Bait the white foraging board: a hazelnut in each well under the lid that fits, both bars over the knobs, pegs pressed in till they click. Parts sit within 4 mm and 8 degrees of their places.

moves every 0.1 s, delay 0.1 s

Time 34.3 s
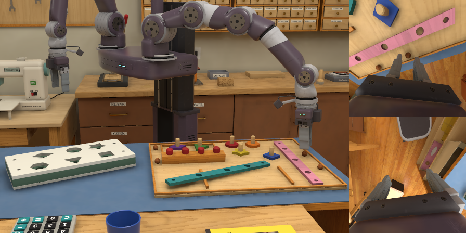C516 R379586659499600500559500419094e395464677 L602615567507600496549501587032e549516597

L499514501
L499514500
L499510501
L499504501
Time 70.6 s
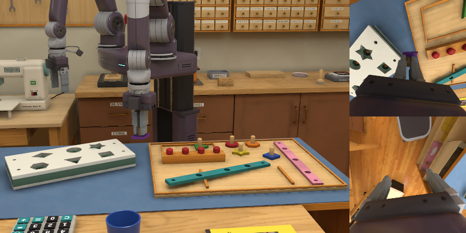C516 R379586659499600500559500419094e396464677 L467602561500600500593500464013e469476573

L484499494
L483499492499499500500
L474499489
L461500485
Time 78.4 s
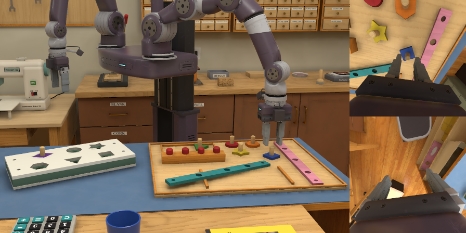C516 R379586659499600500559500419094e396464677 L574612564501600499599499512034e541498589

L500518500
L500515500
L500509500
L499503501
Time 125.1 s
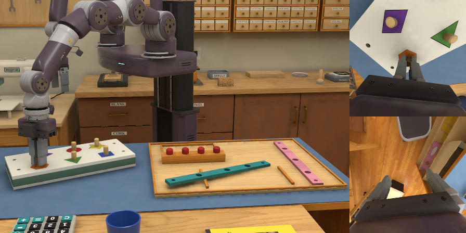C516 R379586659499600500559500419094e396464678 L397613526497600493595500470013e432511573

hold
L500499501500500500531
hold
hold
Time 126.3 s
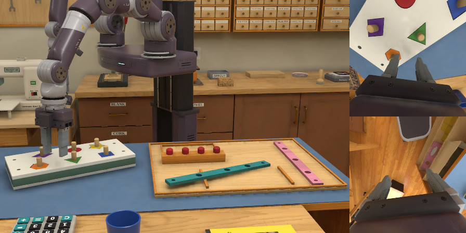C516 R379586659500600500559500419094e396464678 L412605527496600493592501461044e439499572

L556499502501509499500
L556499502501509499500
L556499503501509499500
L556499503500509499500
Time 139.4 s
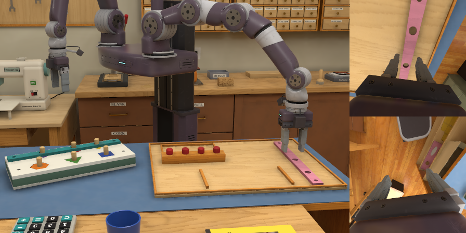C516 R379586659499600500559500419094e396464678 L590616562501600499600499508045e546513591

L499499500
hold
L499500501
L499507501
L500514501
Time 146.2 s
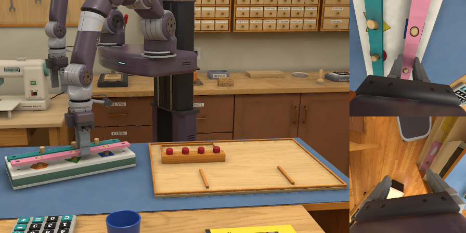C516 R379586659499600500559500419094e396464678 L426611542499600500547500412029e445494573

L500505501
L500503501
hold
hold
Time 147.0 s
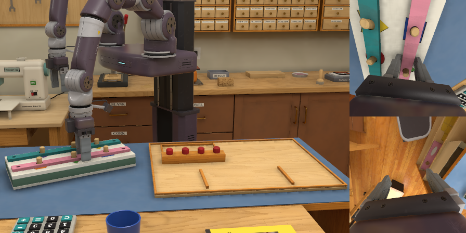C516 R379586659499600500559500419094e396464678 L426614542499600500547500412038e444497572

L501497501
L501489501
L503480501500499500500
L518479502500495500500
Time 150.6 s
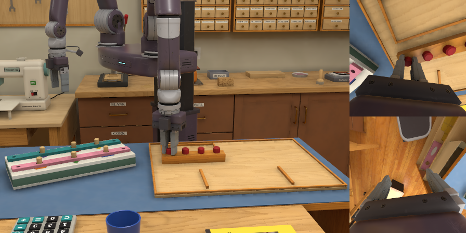C516 R379586659499600500559500419094e396464678 L491615555501600500592499462021e489490569

L494468503
L485462505
L469469510
L456481516
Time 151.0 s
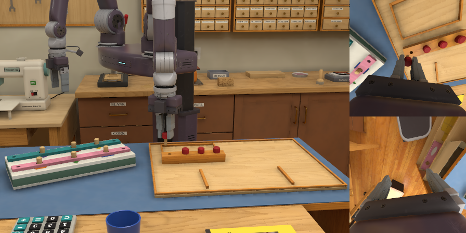C516 R379586659499600500559500419094e396464678 L486601557501600499592499462021e486479575

L449491520
L447497522
L448500524
L450501525
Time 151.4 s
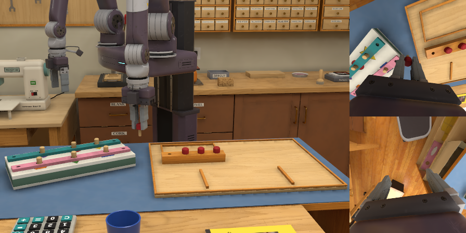C516 R379586659499600500559500419094e396464678 L464598565501600500592499462021e470473581

L455505526
L462509524
L475513516
L488514509
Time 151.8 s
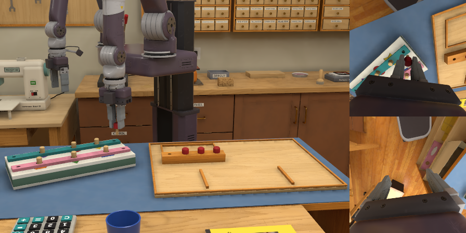C516 R379586659499600500559500419094e396464678 L446601574501600500592499462021e454475586

L497510504
hold
hold
L500499501
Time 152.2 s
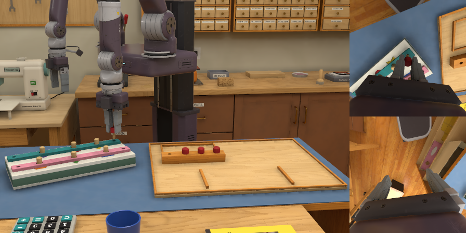C516 R379586659499600500559500419094e396464678 L444604575500600500592500462021e451478586

hold
L500501501
L500502500
L500504500499499501500
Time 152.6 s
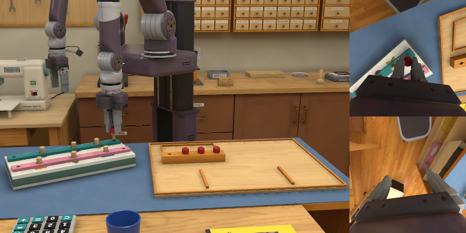C516 R379586659499600500559500419094e396464678 L444605576500600500592500462021e450479585

L500505501
L501505501
L501505501
L501506501
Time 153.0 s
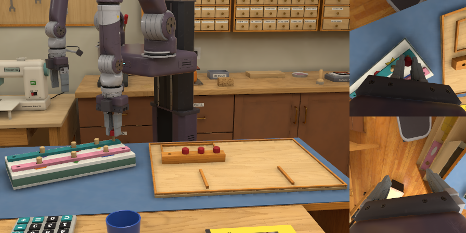C516 R379586659499600500559500419094e396464678 L444607575500600499593500462021e450481585

L500507501
hold
hold
L500500501
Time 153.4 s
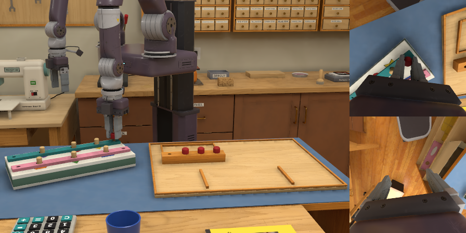C516 R379586659499600500559500419094e396464678 L444610575500600499593500463021e450483584

hold
hold
L500504501
L500509501
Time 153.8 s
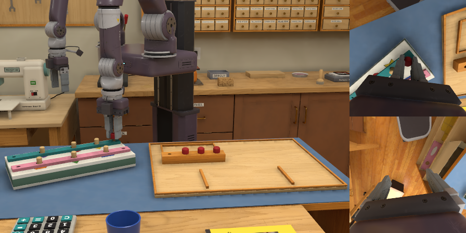C516 R379586659499600500559500419094e396464678 L444610575499600499593500462021e450483584

Re500500499 L500512501e501513501
Re500500499 L500513501e501514502
L500509502
L500508502
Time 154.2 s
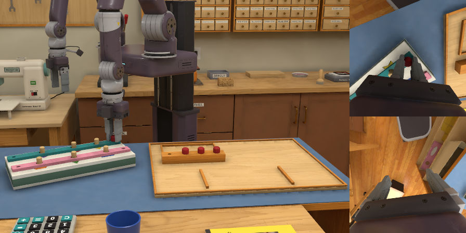C516 R379586659499600500559500419094e396464678 L444612575499600499593500462021e450486584

L500504501
L500501502e502501503
Re501500501 L500500502e498500498
hold
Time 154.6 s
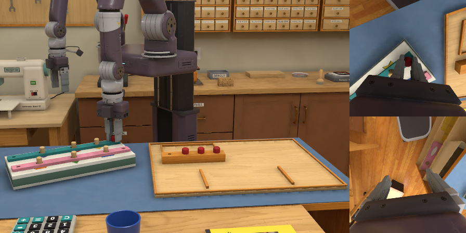C516 R379586659500600500559500419094e396464677 L444612575499600499593500462021e450486584

hold
hold
L500498501
L500497501
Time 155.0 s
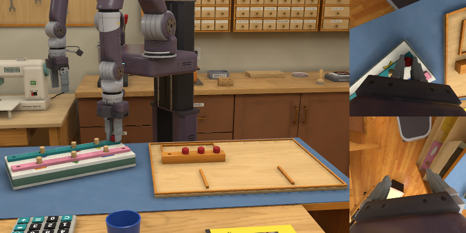C516 R379586659499600500559500419094e396464678 L444612575499600499593500462021e449486584

hold
hold
L500497501500500500517
hold
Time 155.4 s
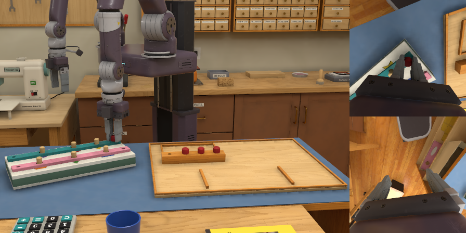C516 R379586659499600500559500419094e396464678 L444612575499600499593500462021e450486584

hold
hold
L501498501
Re500500501 L504490499e502491498
Re500500502 L509483495e508484496
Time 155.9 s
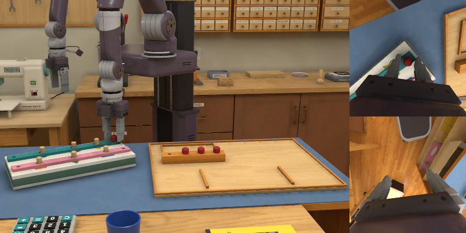C516 R379586659499600500559500419094e396464678 L444611575500600500593500462038e450485585

L522485486500499500500e521488494
L535491478500498500500e532494490
Re499499499 L545495475500498500500e538499489
L550497475500498500500
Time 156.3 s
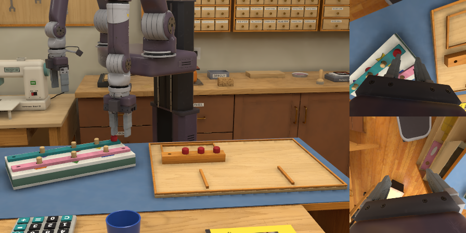C516 R379586659500600500559500419094e397464679 L453606569499600499593500464038e459480582

L553499479500497499500
L554500483
L555500488500498499500
L555500491499497499500
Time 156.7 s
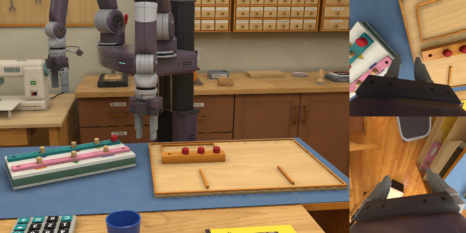C516 R379586659500600500559500419094e396464678 L475605559499600500594501467038e477480577

L553503496499497499500
L548505499
L535509502500499499500
L520511502500499498500
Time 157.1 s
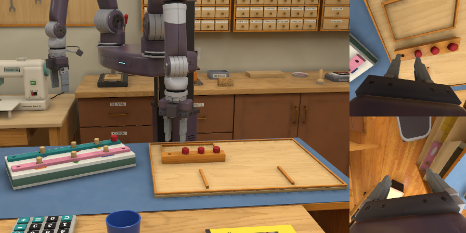C516 R379586659499600500559500419094e396464678 L498606556499600499595501470038e494482577

L509508502
hold
hold
hold
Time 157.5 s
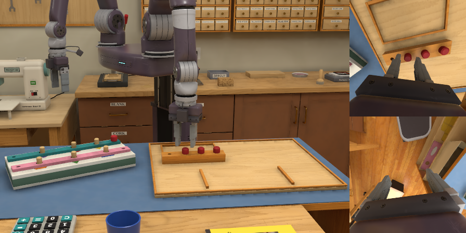C516 R379586659499600500559500419094e396464678 L503610557500600500596500471038e498486576

L500507501
L500514500499499500500
L500513500
L500509501
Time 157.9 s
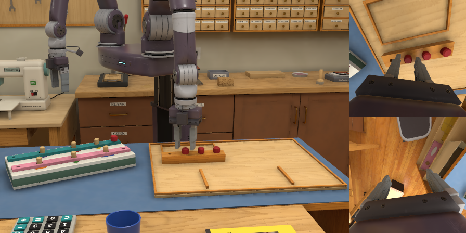C516 R379586659499600500559500419094e396464678 L503613556500600499596499471038e498489574

L500504501
hold
L500499501
hold
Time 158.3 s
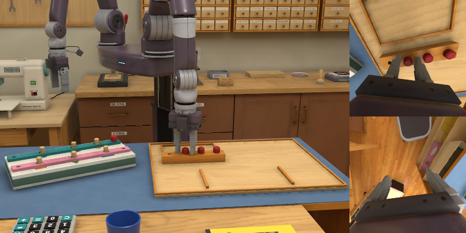C516 R379586659499600500559500419094e396464678 L503616556501600499596499471038e499491573

L500499501500500500463
hold
hold
hold
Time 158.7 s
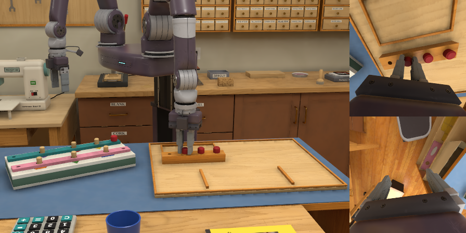C516 R379586659499600500559500419094e396464678 L503616556501600499596499471021e499491573

L500497501
L500489501
L499479501
L494468501
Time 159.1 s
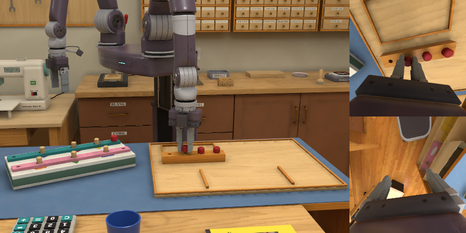C516 R379586659499600500559500419094e396464678 L503613556501600499596499471021e498489574

L486462500500501500500
L470469498
L455481496501501501500
L447491497
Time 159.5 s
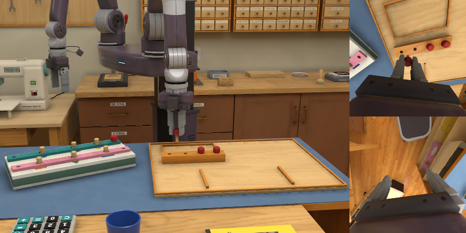C516 R379586659499600500559500419094e396464678 L494599555501600498596498471021e491477580

L445496499500501501500
L444499502500502501500
L445501504
L450505506500501502500
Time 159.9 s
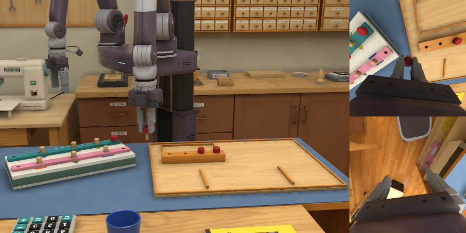C516 R379586659499600500559500419094e397464678 L470598555501600499595498469021e475475580

L457509506
L472513505
L487514503
L496510502
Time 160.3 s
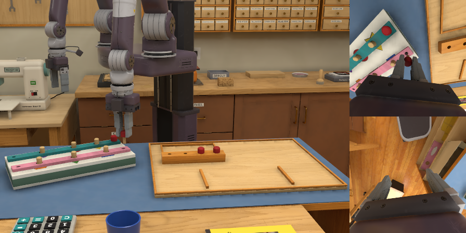C516 R379586659499600500559500419094e397464678 L455603557500600499595500468021e463479580

hold
hold
hold
L500500502500501500500
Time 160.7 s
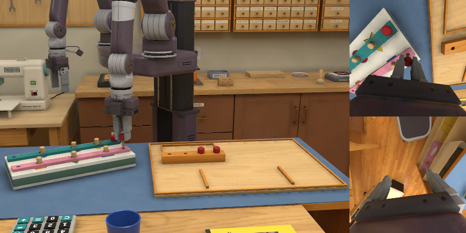C516 R379586659499600500559500419094e397464678 L454604557499600499595500468021e462481579

L501502502
L501504502
L501505501
L500505501
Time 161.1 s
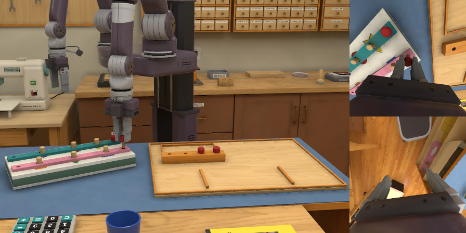C516 R379586659499600500559500419094e396464678 L454606557499600499594500467021e462482578

L500505501
L500505501
L500506501
L500505501
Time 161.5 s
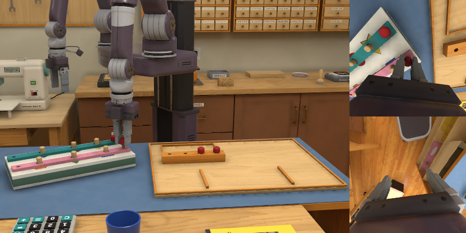C516 R379586659499600500559500419094e397464678 L454608557499600499594500467021e461484577

hold
hold
hold
L500504501
L500509501
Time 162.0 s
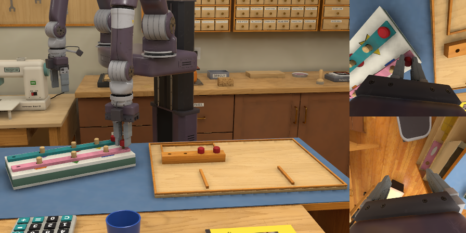C516 R379586659499600500559500419094e396464678 L454609557500600499594500467021e461485576

L500512501
L500514501
L500510501
L500508502
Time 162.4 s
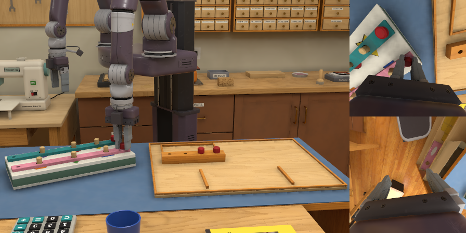C516 R379586659499600500559500419094e396464678 L454612557500600499594500467021e461488575

L500504502
L500501502
L500500502
hold
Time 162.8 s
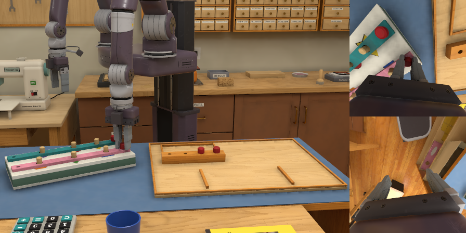C516 R379586659499600500559500419094e396464678 L454612557500600499594500467021e461488575

hold
L500498502
L500497501
hold
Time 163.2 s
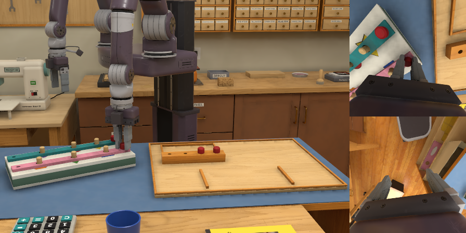C516 R379586659499600500559500419094e397464678 L454612557500600499594500467021e461488575

hold
L500497501500500500517
hold
hold
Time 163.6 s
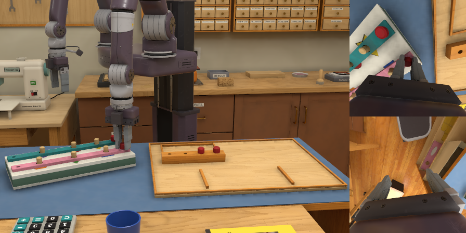C516 R379586659499600500559500419094e397464678 L454612557499600499594500467021e461488575

hold
L501498502
L504490501500501500500
L509482499499503500500
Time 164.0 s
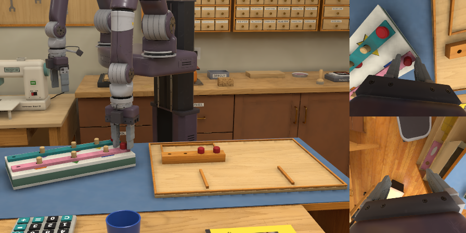C516 R379586659499600500559500419094e397464678 L454611557500600499594500467038e461487576

L522483496498509501500
L535489495498515501500
L542495495498518501500
L544498495498519501500
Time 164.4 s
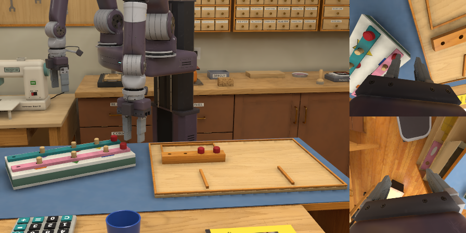C516 R379586659500600500559500419094e397464678 L465605555498600497588500452038e469481577

L545498497498519501500
L545499500498519501500
L544500502497518501500
L544499504497518501500
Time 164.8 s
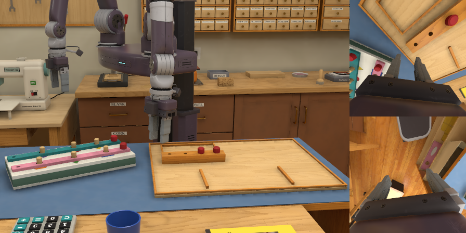C516 R379586659500600500559500419094e396464678 L485605553494600495570501429038e484482580

L544500506498519501500
L544501507498519501500
L543503509498518501500
L539505510499517501500
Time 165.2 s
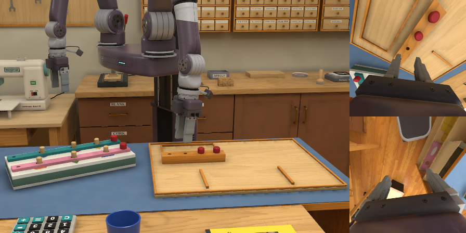C516 R379586659500600500559500419094e396464678 L504605555490599494548499412038e498484586

L528509508499512501500
L517512506499507500500
L508508504500504499500
L502502502
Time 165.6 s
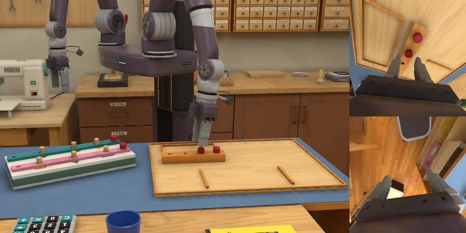C516 R379586659499600500559500419094e396464678 L515609558487599494533499406038e507489588

hold
hold
L501507500500499500500
L501514500
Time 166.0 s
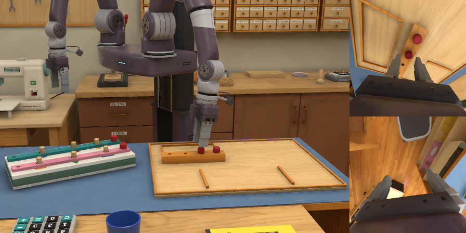C516 R379586659499600500559500419094e396464678 L515610558488599495532499405038e507490588

L500514501
L500510501
hold
L500500501
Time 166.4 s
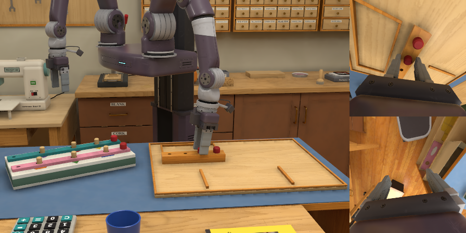C516 R379586659499600500559500419094e396464678 L516615558487599495533500406038e509495586

hold
hold
L500499500500500500462
hold
